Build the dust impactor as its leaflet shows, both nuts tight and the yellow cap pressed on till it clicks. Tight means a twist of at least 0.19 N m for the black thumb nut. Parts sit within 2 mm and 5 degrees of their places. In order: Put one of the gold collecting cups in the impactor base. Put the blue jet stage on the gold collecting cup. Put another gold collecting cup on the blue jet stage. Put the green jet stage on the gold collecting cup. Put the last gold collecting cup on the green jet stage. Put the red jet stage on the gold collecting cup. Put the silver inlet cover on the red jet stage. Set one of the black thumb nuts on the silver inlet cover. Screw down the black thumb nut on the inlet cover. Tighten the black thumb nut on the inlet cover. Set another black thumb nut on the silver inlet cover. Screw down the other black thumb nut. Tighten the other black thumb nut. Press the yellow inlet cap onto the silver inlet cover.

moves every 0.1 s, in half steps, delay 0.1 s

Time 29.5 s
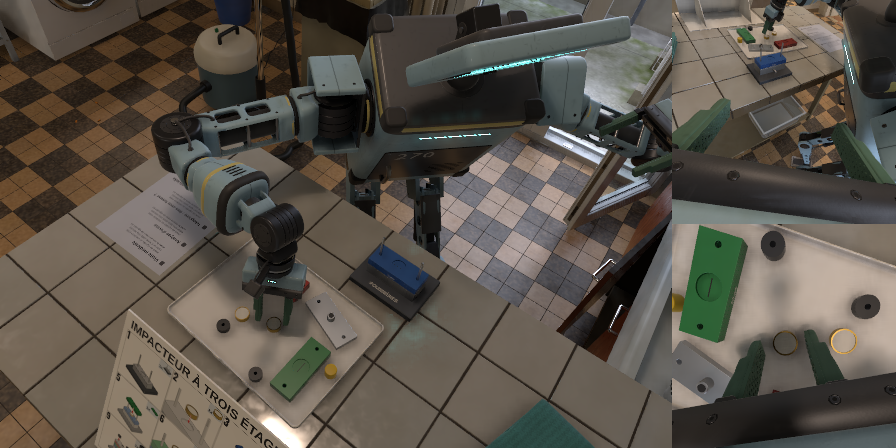C551 R486733372495595470401500515044e436684445 L652669439412544481480503598110e716710487

R500522500
R500514500
R500506500
R500502500
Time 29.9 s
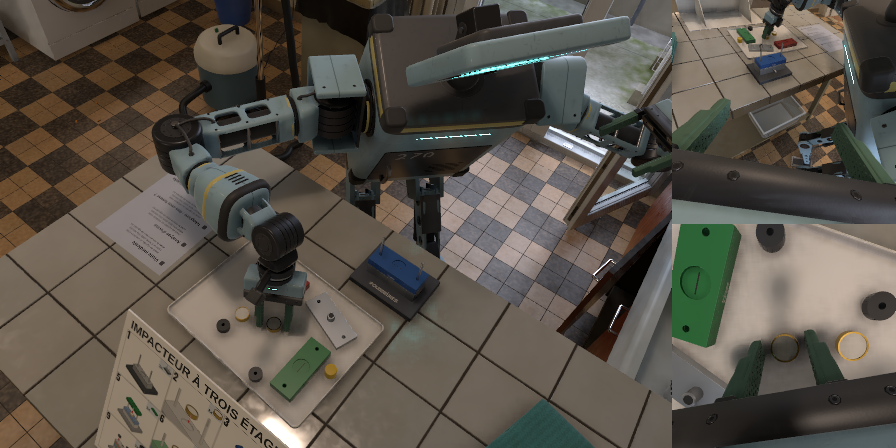C551 R486737372495595470401500514044e436685445 L652669439412544481480503598110e716710487

hold
R500500500500500500479
hold
hold
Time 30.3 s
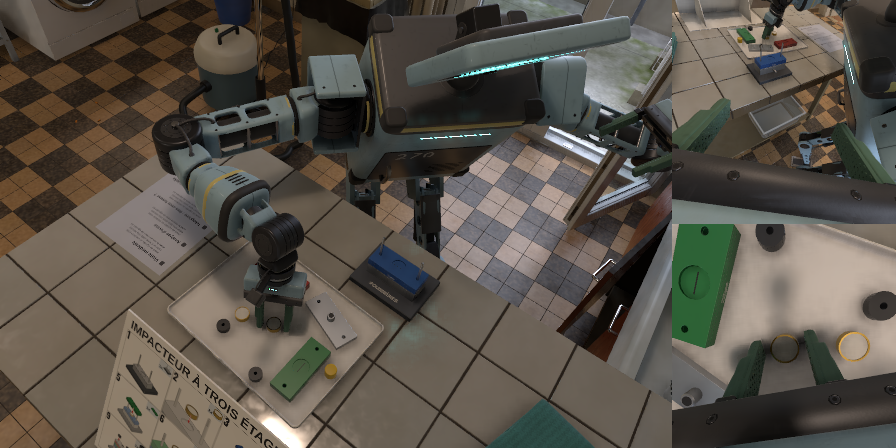C551 R486738372495595469401500514029e436685445 L652669439412544481480503598110e716710487

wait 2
R500500500500500500493
R500486500500500500504
R500462500e499486499
R511438506
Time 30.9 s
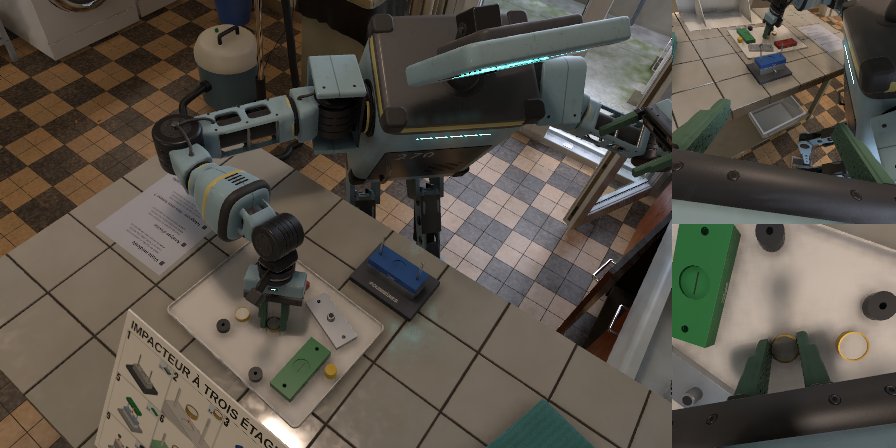C551 R486735372495595470401500514028e436684445 L652669439412544481480503598110e716710487

R533426516500496500500
R560432527500494500500
R579446534500496500500
R589456538503496500500
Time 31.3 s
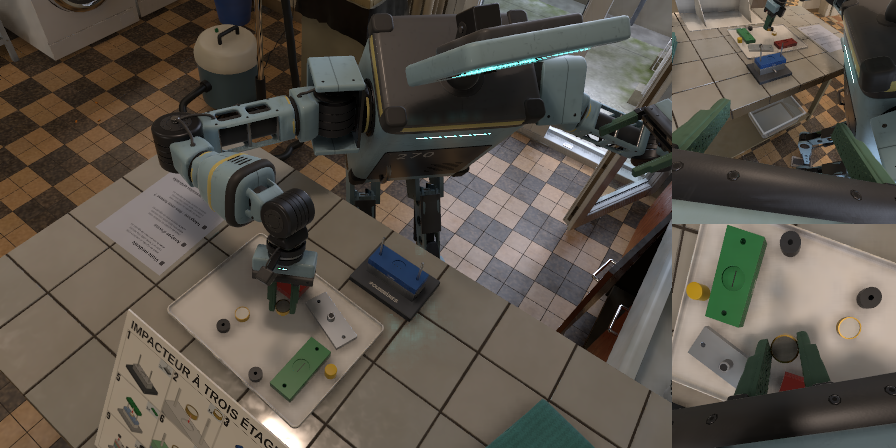C551 R495721376496595469401500512028e439680440 L652669439412544481480503598110e716710487

R590458540503494500500e534472445 Le500500500
R590458540500494500500e538468444
R590458540500496500500e547468439
R593460540500496500500e557464435
